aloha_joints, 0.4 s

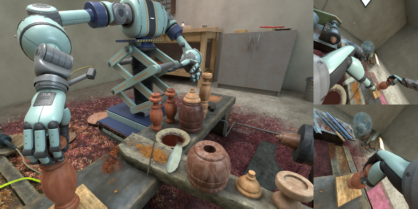R joints 1 83 -21 75 55 -35 48, 455 -739 502, 4 -8 -100, 76 -64 8, 25, tips 15 25 123, 21 63 123, 4 68 124, -13 71 121. L joints 44 5 -73 89 4 -22 123, 482 -272 606, -13 -97 -19, -99 13 2, 95, tips 15 8 124, 21 -102 126, 4 -102 125, -13 -102 122. Torso joints 71. Camera 796 -819 722, -58 72 -38, 78 62 -3
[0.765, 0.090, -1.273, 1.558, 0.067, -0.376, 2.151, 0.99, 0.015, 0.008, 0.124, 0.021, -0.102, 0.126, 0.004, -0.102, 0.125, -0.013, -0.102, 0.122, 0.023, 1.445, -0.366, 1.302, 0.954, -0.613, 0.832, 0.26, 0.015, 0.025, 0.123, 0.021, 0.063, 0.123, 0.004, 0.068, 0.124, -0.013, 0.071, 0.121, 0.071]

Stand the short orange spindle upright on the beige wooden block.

[0.764, 0.091, -1.273, 1.560, 0.066, -0.376, 2.151, 0.99, 0.015, 0.008, 0.125, 0.021, -0.102, 0.126, 0.004, -0.102, 0.125, -0.013, -0.102, 0.122, 0.172, 1.325, -0.381, 1.181, 1.019, -0.718, 0.610, 0.10, 0.014, 0.049, 0.116, 0.020, 0.055, 0.121, 0.005, 0.060, 0.122, -0.011, 0.063, 0.119, 0.071]
